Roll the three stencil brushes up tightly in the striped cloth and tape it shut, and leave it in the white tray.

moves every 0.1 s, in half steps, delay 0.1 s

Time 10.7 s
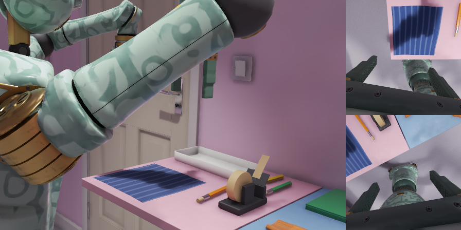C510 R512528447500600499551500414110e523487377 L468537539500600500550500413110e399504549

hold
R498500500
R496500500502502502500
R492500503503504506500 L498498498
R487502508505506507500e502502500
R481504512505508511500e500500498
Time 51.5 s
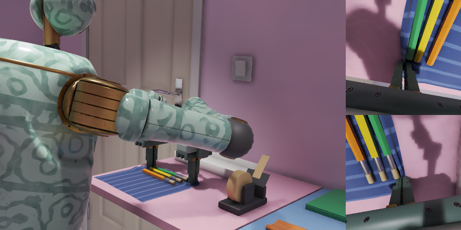C510 R519606533499600499574501568002e538553463 L486605564500600500427500432006e420550592

hold
hold
hold
hold
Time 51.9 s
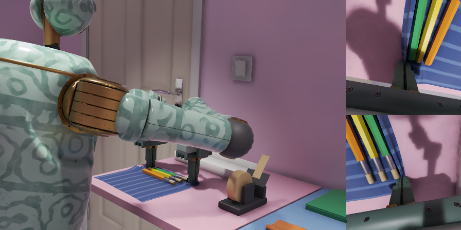C510 R519606533499600499573502568002e538553463 L486605563499600500427500432003e420550592

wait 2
L498498500498500500509
L498490500498502500524
L503486506
L509488509500500500515
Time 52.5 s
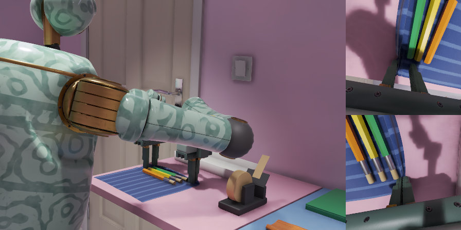C510 R519606533499600499573502568002e538553463 L486604564499600499426499432027e419549593

L511490511
L509492511
hold
L502498502
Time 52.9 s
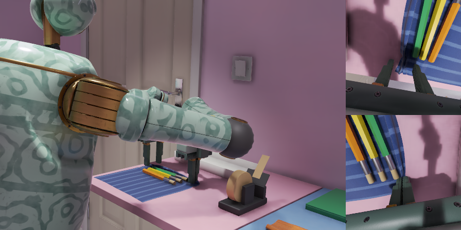C510 R519606533499600499573502568002e538553463 L488602566499600499426499432042e420548592

hold
hold
hold
hold
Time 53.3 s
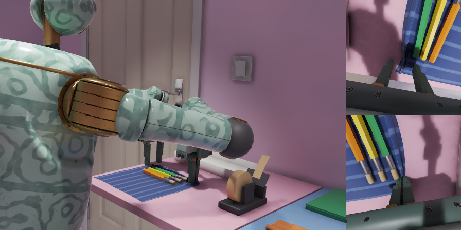C510 R519606533499600499573502568002e538553463 L488602566499600499426499432042e420548592

hold
L500502502
hold
L500500500
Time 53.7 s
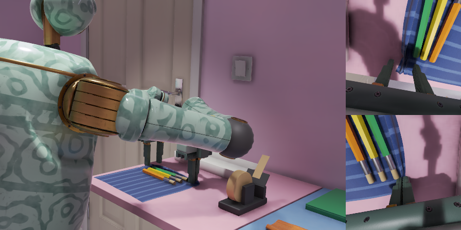C510 R519606533499600499573502568002e538553463 L488602566499600499426499432042e420548592

hold
hold
L497504494
L488510483
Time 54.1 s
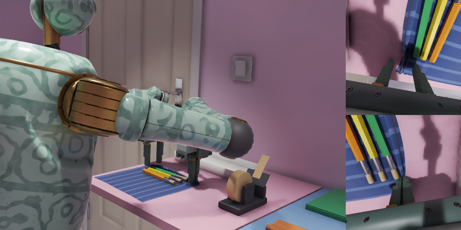C510 R519606533499600499573502568002e538553463 L488603566500600499426499432042e420548592

L486514482
L493516491
L498514498
L500512500
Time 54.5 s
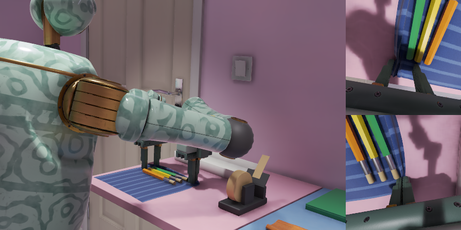C510 R519606533499600499574502568002e538553463 L486605563500600499426499432042e419550592

L500512500500502502500
hold
hold
L498510500500500500490
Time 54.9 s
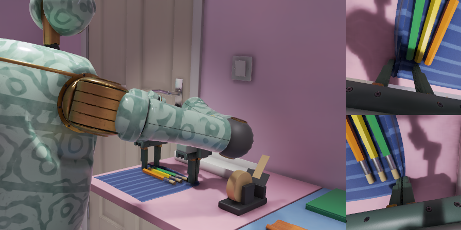C510 R519606533499600499574501568002e538553463 L486605563499600500426499433042e420550592

L498510498500500500490
L496508497498500500490
L496508497
L493508495500500502494
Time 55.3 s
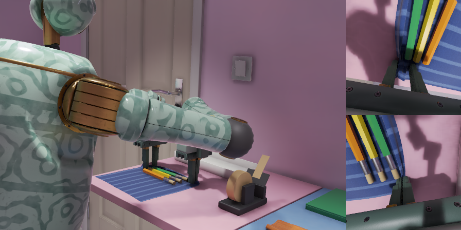C510 R519606533499600499574501568002e538553463 L486605563500600499426499433027e419550593

L493506493500500502500
L493506495500500500494
L493508495
L493508495498500502495
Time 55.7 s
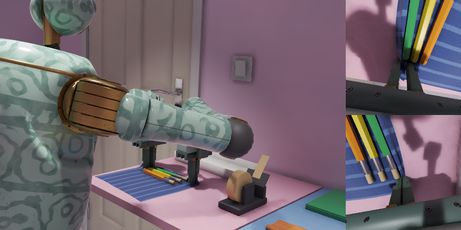C510 R519606533499600499574501568002e538553463 L485605562500600500426500433015e419550593

L491508493
L493506495500500500496
L493506495
L493508495
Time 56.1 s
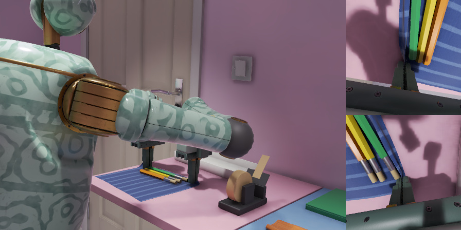C510 R519606533499600499574502568002e538553463 L483605561500600500426500432003e418550593

L493508495
L493508495
hold
hold
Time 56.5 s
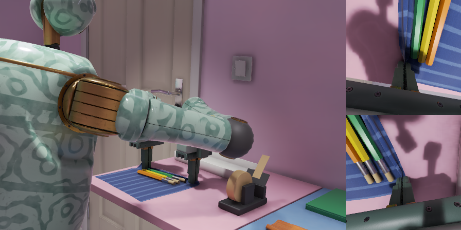C510 R519606533499600499574501568002e538553463 L483605560500600500426500433003e418550593

hold
hold
hold
hold
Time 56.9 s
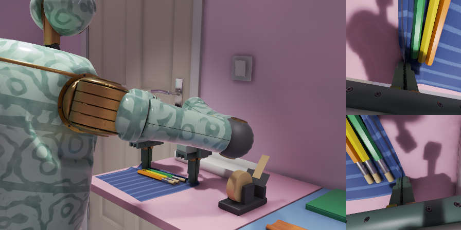C510 R519606533499600499573501568002e538553463 L483605560500600500426500432003e418550593

L503506506500500502510
L507506511500500502521
L512506513
L514506514500500500510
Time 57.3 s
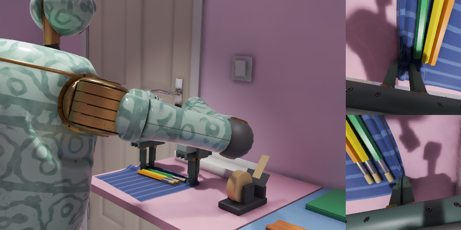C510 R519606533499600499573501568002e538553463 L484605561499600500426499432024e419550593

L516506514
L514506514
hold
L502506504
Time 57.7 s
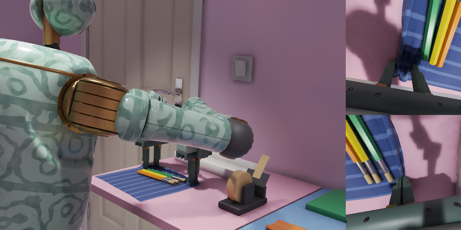C510 R519606533499600499573501568002e538553463 L487605564500600499426499432034e420550592

hold
hold
L500496502
L502484504
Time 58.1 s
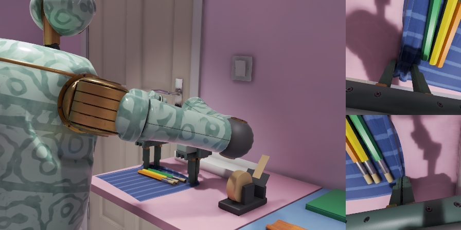C510 R519606533499600499574502568002e538553463 L487605564499600500426499432034e420550592

L507476507
L511478511
L514486514
L512494513
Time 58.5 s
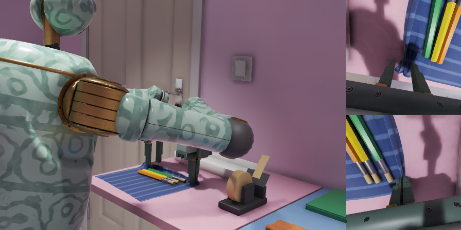C510 R519606533499600499573502568002e538553463 L489601566499600500426499433034e421547592

L505498507
hold
hold
hold
L500506500500500502494
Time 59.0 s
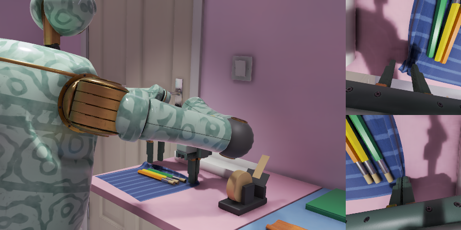C510 R519606533499600499573502568002e538553463 L490601567499600500426499432034e422547592

L498514500
L498516500
L498516502
L500516502
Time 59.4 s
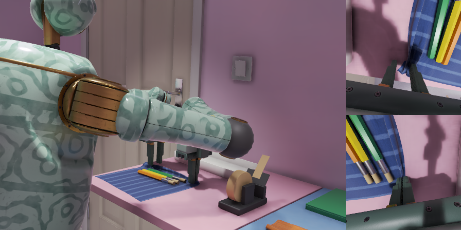C510 R519606533499600499573502568002e538553463 L489603567499600500426499433028e422549592

L500514500
L500510498
L500504498
hold
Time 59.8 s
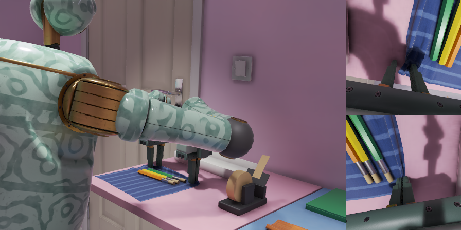C510 R519606533499600499574501568002e538553463 L489605568499600500426499432028e421549592

hold
L500504500500500500494
L498506498
L498506498498498500494
L496506497
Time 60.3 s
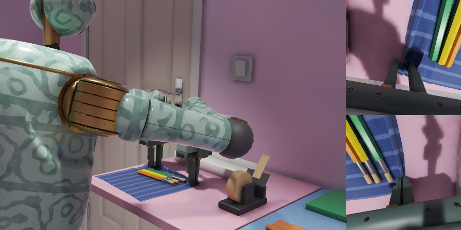C510 R519606533499600499574501568002e538553463 L489605567499600499426499432017e421550592

L496508497500500502493
L494508497
L494508497500500500495
L491508493
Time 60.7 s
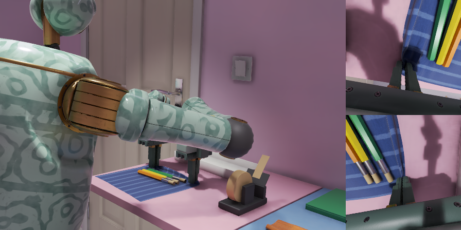C510 R519606533499600499574501568002e538553463 L488605567498600499427498432002e421549592

L491508491
hold
L496508498
hold
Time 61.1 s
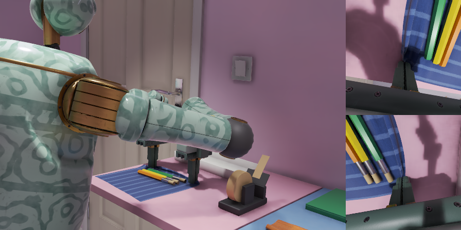C510 R519606533499600499574501568002e538553463 L487605565499600499427498432002e420549592

hold
R496498497503500496500 L497498504504500498500
R493490493505500493500 L497488510507500495500
R491482491507500493500 L497480512507500493500
R493478491507500493500 L499478510507502491500
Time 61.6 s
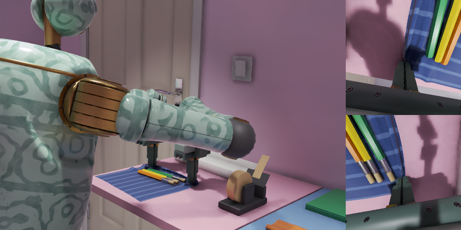C510 R518604532503600503573496568002e539552461 L487603567502600503427503432002e418548593

R495486495503500496500 L499486506
hold
hold
L500498500
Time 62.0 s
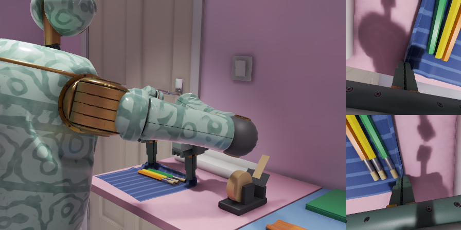C510 R518603531505600504573494568002e540551460 L487601568505600504426506433002e417547594

R498498498500500498500 L500498498502500500500
R493494493505504493500 L495494495507504493500
R486490488510508487500 L489490491512506486500
R480488482516508480500 L484488486516506482500
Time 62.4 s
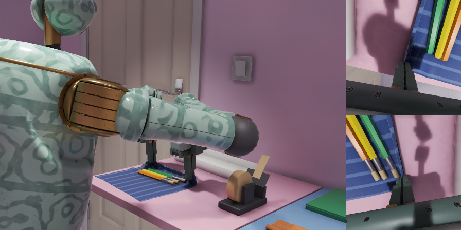C510 R516602530510599508575487565002e540550459 L486600567510599509425514435002e416547595

R477488481519506476500 L482490484519506477500
R477490481519502476500 L480492482521504475500
R477492481521500475500 L477492481523502475500
R475498479521500473500 L475496479523500475500
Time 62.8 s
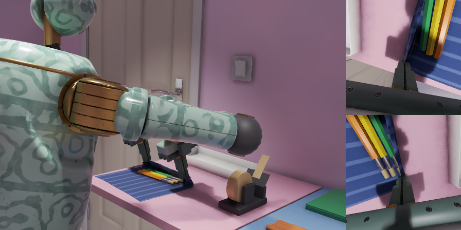C510 R511599526529593524572463559002e541550456 L482598563529593524428538441002e410548597

R473502477521500473500 L475500479521500473500
R473504479521500473500 L476504481521500475500
R473506477519500474500 L476506481521500475500
R475504479517500478500 L477504481517500478500
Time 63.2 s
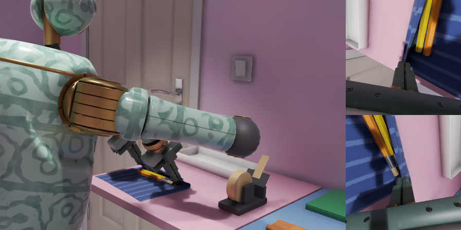C510 R505600521546580538562440551002e540552459 L477599559546580539438560449002e408553596

R480502484514500482500e486518520 L482502484514500482500
R489502491507500489500 L489502491509500491500
hold
hold
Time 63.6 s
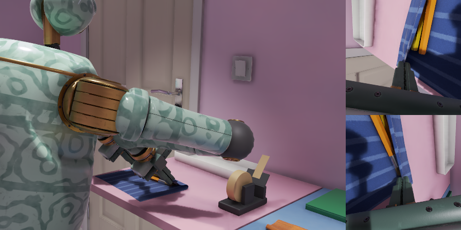C510 R503600519553573543556432547002e538554462 L474599557553573544444568454002e408556595

hold
hold
hold
hold
L498500498500500500517
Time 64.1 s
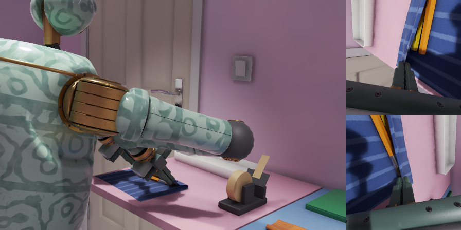C510 R503601519553573543556432547002e538554462 L474599557552573544444568454002e408556595

L495498495498500502519
L486490488491500511500
L481482478483500522521
L492480471477500529500
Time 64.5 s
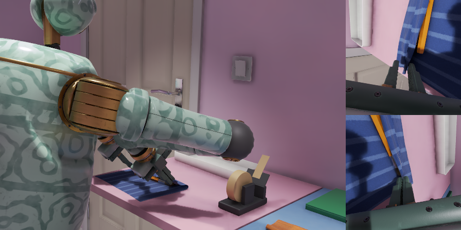C510 R503601519553573543556432547002e538554462 L472598555548578540440562450036e409553596

R500500500502500500500 L513482470476500531530
L531490474474500531500
L542500479473500529500
L539512489475500527500
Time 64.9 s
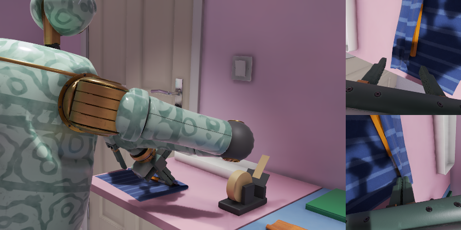C510 R503601519553573543556432547002e538554461 L476595549528593524428536441072e418547594

L530522496475500527500
L516530498475500527500e516524486
L506532499479500527500e511526489
L500528500486500518500
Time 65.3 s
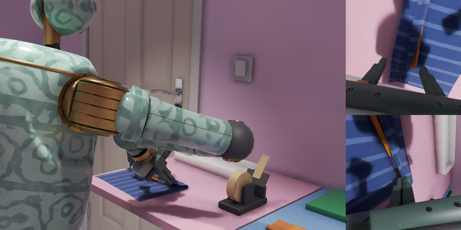C510 R503601519553573543556432547002e538554461 L482601548506600505423508437072e422551591

L500520502493500507491
L502512502498500502500
L504504503500500500489
R500498498 L505500505
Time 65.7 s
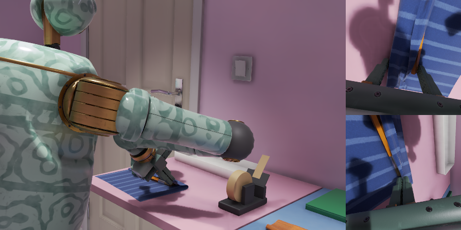C510 R503601519553573544556432547002e538554461 L482605549500600500423500437056e423553590

L505500505500498500494
L504498503
L504498502
hold
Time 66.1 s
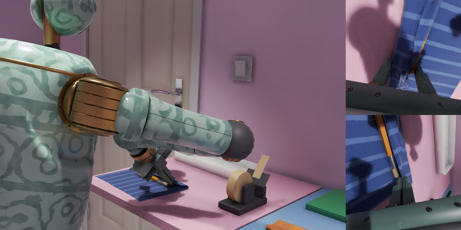C510 R503600519553573544556432547002e538554461 L483605550499600500423500436050e423553590

hold
hold
hold
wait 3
R498500498500500500517 L498490498502500500506
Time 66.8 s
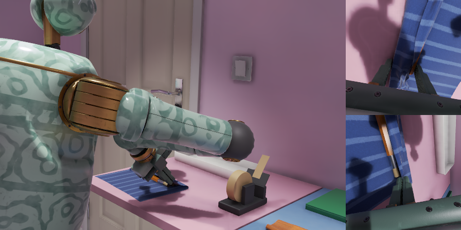C510 R503600519553573544556432547002e538554461 L484605550500600500423500436050e423553590

R493498495498500502500 L498482498
R484494488493500509500 L498470498
R476492481486500516500 L492462497500500500495
R467492474481500523500 L477464491
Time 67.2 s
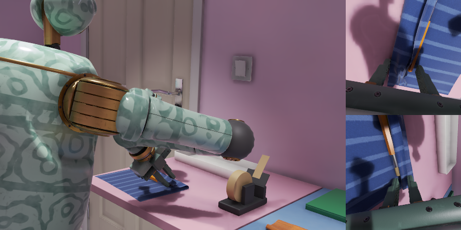C510 R501600517549577541559436549019e538552462 L483600549500600501423500436054e423548591

R462494470479500527504 L458474483498500500478
R464498470477502529500 L437486475
R467500474475502529503 L422498471
R467502474475500529500 L418510468e463506515
